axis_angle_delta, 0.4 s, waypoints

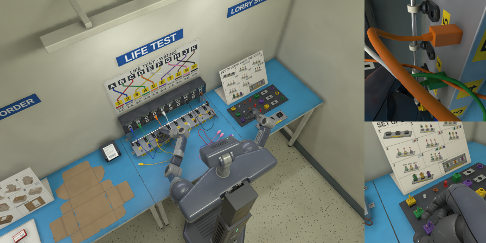R 395 -511 175, 50 41 -76, 64 -77 0, 12, tips 15 28 124, 15 66 125, 7 43 74, -10 40 66, -21 39 60. L 631 95 65, 4 79 -61, -100 2 -3, 4, tips 14 -33 124, 15 -60 126, 7 -45 63, -10 -43 56, -22 -42 51. Base. Camera -351 401 1855, 48 -25 -84, -53 -85 -5

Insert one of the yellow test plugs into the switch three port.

right position: 0.0 0.0 0.0; rotation: -0.85 0.52 0.06 0.1; gripper: 1.1; thumb: -0.1 0.1 0.0; index: 0.0 0.0 0.0; middle: 0.0 0.0 0.0; ring: 0.0 0.0 0.0; little: 0.0 0.0 0.0
left position: -0.2 0.1 -0.8; rotation: -0.06 -1.00 0.02 1.5; gripper: 0.0; thumb: 0.2 -1.7 -0.6; index: 0.3 1.8 -0.6; middle: 0.0 -0.1 -0.1; ring: 0.0 0.0 0.0; little: 0.0 0.0 -0.1
base: 0.0 0.0 0.0
